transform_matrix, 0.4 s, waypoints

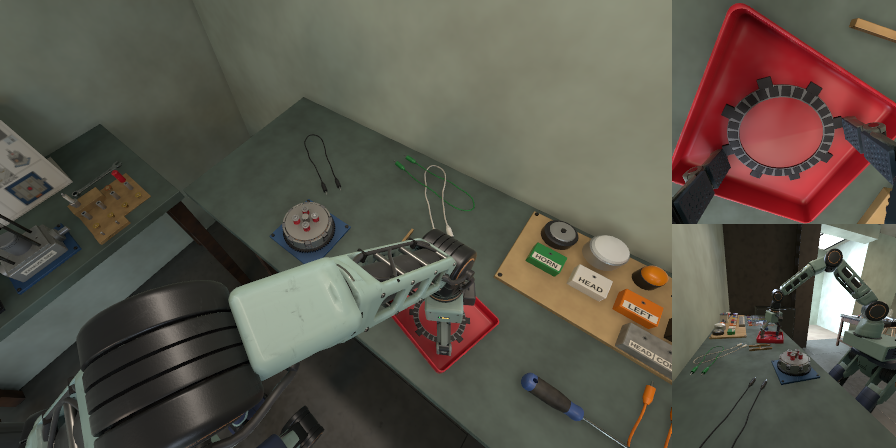R 564 -267 12, 11 -17 -98, 85 52 0, 127. Base. Camera 316 -253 689, 35 41 -84, 66 -75 -9
matrix: -0.513 0.852 0.106 0.564 0.834 0.524 -0.173 -0.267 -0.203 0.000 -0.979 0.012; gripper: 0.127
base: 0.000 0.000 0.000

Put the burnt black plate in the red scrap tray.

gripper: 0.138
